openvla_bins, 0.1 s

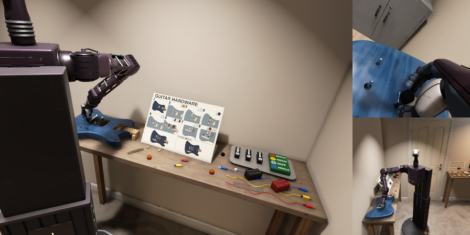R -538 8 1204, -5 90 44, -80 -30 51, 30, tips 13 18 104, 20 61 105, 6 60 105, -8 34 55, -18 33 50. Base. Camera 657, 7 -90 -44

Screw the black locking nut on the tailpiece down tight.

127 128 128 132 93 111 95 128 128 128 128 128 128 128 128 128 128 128 128 128 128 128 128 128 128
